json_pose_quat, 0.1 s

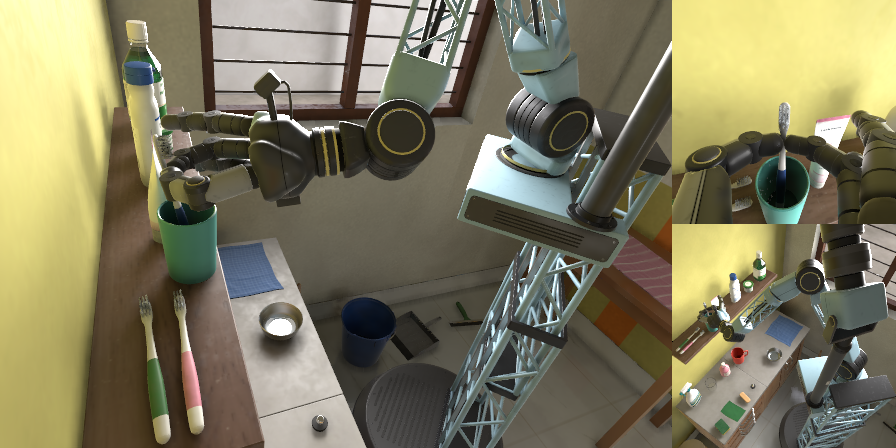R 508 689 1532, 84 49 -21, 50 -87 -4, 0, tips 0 -13 158, 30 94 177, 0 10 160, -30 101 174. Camera 177 1021 1787, 26 -78 -57, -91 -40 13
{"arm": {"position": [0.508, 0.689, 1.532], "rotation": [0.176, -0.756, -0.190, -0.602], "gripper": 0.000, "thumb": [0.000, -0.013, 0.158], "index": [0.030, 0.094, 0.177], "middle": [0.000, 0.010, 0.160], "ring": [-0.030, 0.101, 0.174]}}

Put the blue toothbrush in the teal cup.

{"arm": {"gripper": 0.004, "thumb": [0.000, -0.015, 0.158], "middle": [0.000, 0.012, 0.160], "ring": [-0.030, 0.100, 0.174]}}
